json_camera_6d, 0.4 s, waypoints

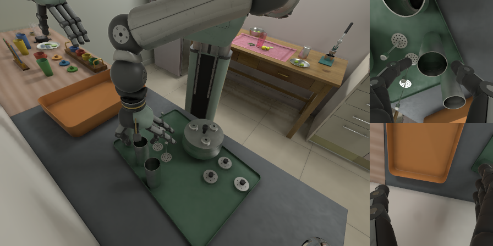R -400 -289 558, -7 70 71, 93 31 -21, 126, tips 0 -75 145, 23 74 147, 0 74 147, -23 74 147. L -141 57 545, -7 70 71, -99 6 -16, 58, tips 0 39 145, 23 -102 129, 0 -37 147, -23 -102 129. Base. Camera 560, 7 -70 -71
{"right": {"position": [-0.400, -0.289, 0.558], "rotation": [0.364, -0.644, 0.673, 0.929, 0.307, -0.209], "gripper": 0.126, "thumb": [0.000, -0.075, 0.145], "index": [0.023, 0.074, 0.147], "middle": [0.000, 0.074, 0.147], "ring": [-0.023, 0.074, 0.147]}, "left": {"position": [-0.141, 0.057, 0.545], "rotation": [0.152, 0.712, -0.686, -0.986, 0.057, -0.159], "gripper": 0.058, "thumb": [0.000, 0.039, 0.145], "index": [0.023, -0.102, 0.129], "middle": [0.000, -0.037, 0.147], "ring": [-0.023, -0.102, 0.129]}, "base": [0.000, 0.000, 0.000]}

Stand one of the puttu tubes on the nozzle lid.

{"right": {"position": [-0.401, -0.289, 0.559], "rotation": [0.364, -0.644, 0.673, 0.929, 0.306, -0.209], "gripper": 0.126, "thumb": [0.000, -0.075, 0.145], "index": [0.023, 0.074, 0.147], "middle": [0.000, 0.074, 0.147], "ring": [-0.023, 0.074, 0.147]}, "left": {"position": [-0.142, 0.067, 0.556], "rotation": [0.152, 0.711, -0.687, -0.986, 0.057, -0.159], "gripper": 0.028, "thumb": [0.000, 0.025, 0.143], "index": [0.023, -0.099, 0.132], "middle": [0.000, -0.019, 0.144], "ring": [-0.023, -0.099, 0.132]}, "base": [0.000, 0.000, 0.000]}
